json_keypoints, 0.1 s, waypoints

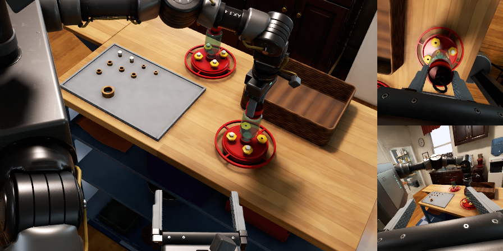R 301 -304 1377, 30 95 -7, 95 -30 -1, 110. L 666 115 1073, -1 0 -100, -80 -60 1, 49. Camera 117 -651 1985, 28 61 -74, 94 -33 7
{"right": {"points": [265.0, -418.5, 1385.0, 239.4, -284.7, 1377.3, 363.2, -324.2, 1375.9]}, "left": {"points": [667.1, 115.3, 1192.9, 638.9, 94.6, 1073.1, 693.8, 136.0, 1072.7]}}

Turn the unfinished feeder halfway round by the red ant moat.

{"right": {"points": [265.2, -419.3, 1385.5, 239.1, -285.6, 1377.8, 363.1, -324.7, 1376.4]}, "left": {"points": [667.1, 115.9, 1194.7, 646.3, 94.2, 1074.8, 686.4, 137.2, 1074.5]}}
